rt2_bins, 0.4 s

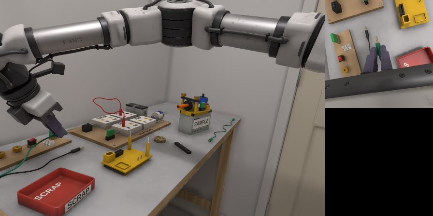R 827 98 880, 1 -59 -80, -100 2 -2, 10. Base. Camera 377 411 1079, 46 -86 -23, -86 -49 10

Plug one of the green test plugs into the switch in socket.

0 122 68 183 189 99 90 255 128 128 128
